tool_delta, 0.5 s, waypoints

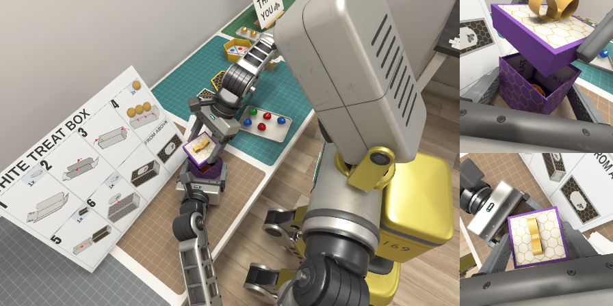R -83 610 434, -45 84 -29, -63 -7 78, 75. L -79 691 429, 12 26 96, 99 0 -12, 97. Base. Camera 721, -1 83 56, 100 2 0

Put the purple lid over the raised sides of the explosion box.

R499489512503500496498 L500500500500500500499 B500500500
